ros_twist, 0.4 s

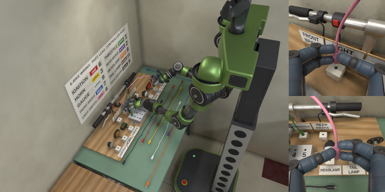R 556 -207 160, 81 -1 -59, 3 -100 6, 3, tips 0 -10 127, 12 10 131, -12 11 132. L 689 35 66, 85 47 -24, 47 -88 -8, 3, tips 0 9 127, 12 -11 130, -12 -12 132. Base. Camera -37 996 1390, 34 -61 -72, -90 -43 -7

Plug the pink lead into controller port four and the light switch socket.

right_twist: {linear: {x: 0.001, y: 0.000, z: 0.000}, angular: {x: 0.00, y: 0.00, z: 0.00}}
right_gripper: {position: 0.000}
right_thumb: {thumb_x: 0.000, thumb_y: 0.000, thumb_z: 0.000}
right_index: {index_x: 0.000, index_y: 0.000, index_z: 0.000}
right_middle: {middle_x: 0.000, middle_y: 0.000, middle_z: 0.000}
left_twist: {linear: {x: 0.001, y: 0.002, z: -0.028}, angular: {x: 0.04, y: 0.02, z: -0.02}}
left_gripper: {position: 0.000}
left_thumb: {thumb_x: 0.000, thumb_y: 0.000, thumb_z: 0.000}
left_index: {index_x: 0.000, index_y: 0.000, index_z: 0.000}
left_middle: {middle_x: 0.000, middle_y: 0.000, middle_z: 0.000}
cmd_vel: {linear: {x: 0.000, y: 0.000}, angular: {z: 0.000}}
